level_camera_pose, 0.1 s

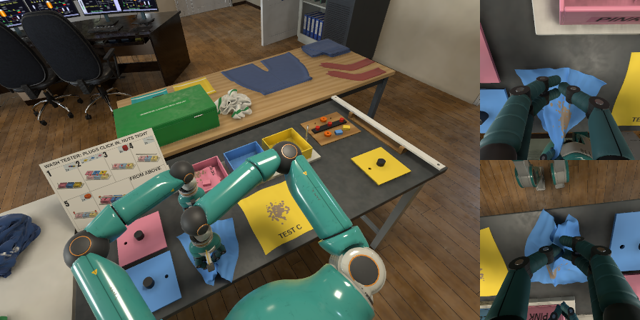R -155 755 309, 0 100 -1, -93 0 -38, 0, tips 0 -6 143, 12 7 145, -12 7 145. L -218 762 482, 1 100 0, 93 -1 36, 0, tips 0 6 145, 12 -7 146, -12 -6 146. Base. Camera 850, -6 71 70, 100 9 0
R461689327500600499407500462000t500500500i500500500m500500500 L445691371501600500593499536000t500500500i500500500m500500500 B500500500

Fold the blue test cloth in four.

Rt500506498i500495498m500495498 L447693370501600500594499534008t500509501i500493501m500493500
